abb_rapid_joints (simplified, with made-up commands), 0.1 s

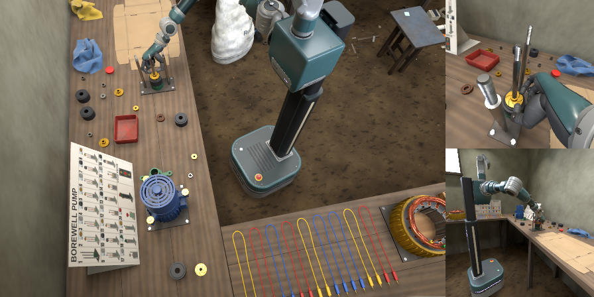R joints 87 88 -118 96 112 -15 12, 493 -403 885, 13 49 -86, 96 -26 -1, 13, tips 19 27 107, 18 66 108, 6 45 63, -10 42 56, -22 42 51. Torso joints 725. Base. Camera 678 564 2036, -22 -37 -90, -88 47 3
MoveAbsJ [87.1,88.0,-118.2,96.3,112.3,-14.9,12.3], v10, fine, tool0;
g_MoveTo 12.8;
Set_thumb [18.7,27.5,106.8];
Set_index [18.1,66.0,108.4];
Set_middle [6.3,44.6,63.1];
Set_ring [-9.9,42.3,55.9];
Set_little [-22.0,41.8,50.9];
Set_torso [725.1];
Set_base [0.0,0.0,0.0];

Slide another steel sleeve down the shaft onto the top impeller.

MoveAbsJ [86.5,89.5,-116.6,94.3,120.6,-17.3,3.1], v150, fine, tool0;
g_MoveTo 11.0;
Set_thumb [17.7,28.5,106.8];
Set_index [18.1,65.0,108.2];
Set_middle [6.3,43.6,72.1];
Set_ring [-9.9,40.6,61.6];
Set_little [-22.0,40.8,54.9];
